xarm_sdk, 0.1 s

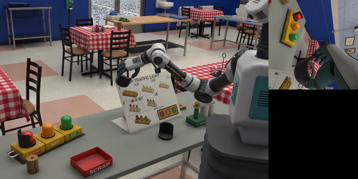R 554 -431 334, 41 -43 -80, 83 54 13, 64, tips 15 5 124, 21 89 125, 4 79 125, -12 77 122, -28 79 109. Base. Camera 268 1049 854, 15 -92 -37, -98 -18 4
arm.set_servo_cartesian([554.2, -431.0, 333.9, 170.8, 35.5, 117.8])
arm.set_gripper_position(565)
arm.move_thumb(15.3, 5.3, 124.5)
arm.move_index(21.1, 89.4, 125.1)
arm.move_middle(4.2, 78.8, 124.9)
arm.move_ring(-12.2, 77.4, 122.0)
arm.move_little(-28.0, 79.5, 109.2)
base.move(0.0, 0.0, 0.0)

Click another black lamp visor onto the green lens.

arm.set_servo_cartesian([552.1, -431.9, 334.5, 170.9, 35.5, 117.8])
arm.set_gripper_position(431)
arm.move_thumb(15.4, 15.9, 124.5)
arm.move_index(20.9, 78.4, 125.0)
arm.move_middle(4.2, 79.8, 124.9)
arm.move_ring(-12.2, 77.2, 122.0)
arm.move_little(-27.9, 79.3, 109.3)
base.move(6.2, 5.3, -0.4)
